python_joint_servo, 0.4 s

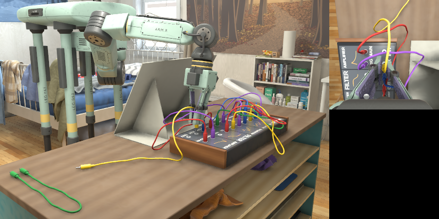R joints 51 123 -104 81 115 -88 114, 786 -147 102, 0 -17 -98, -100 1 0, 10. Torso joints 601. Base. Camera 1338 -927 368, -64 73 -24, 76 65 0
arm.servo_j([0.898, 2.140, -1.817, 1.411, 2.015, -1.528, 1.997])
arm.gripper.move(0.010)
torso.move(0.601)
base.move(0.000, 0.000, 0.000)

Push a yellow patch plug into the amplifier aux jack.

arm.servo_j([0.901, 2.121, -1.824, 1.428, 1.998, -1.509, 2.010])
arm.gripper.move(0.006)
